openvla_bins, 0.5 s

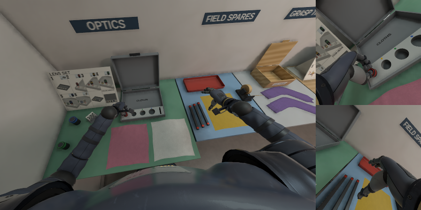R 311 -30 671, -9 24 97, -24 -95 21, 96, tips 15 -12 123, 21 106 124, 4 106 125, -13 107 122, -28 104 102. L -231 54 738, 1 53 85, 8 85 -53, 7, tips 16 -39 120, 23 -60 123, 6 -63 123, -10 -41 61, -22 -40 54. Base. Head -9 57. Camera 1508, 0 -55 -84

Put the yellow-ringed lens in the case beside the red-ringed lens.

128 128 128 128 128 128 255 128 128 128 128 128 128 128 128 128 128 128 128 128 128 128 102 127 82 128 124 122 144 128 130 128 126 125 128 128 122 128 128 129 130 128 128 129 128 128 128 128 128
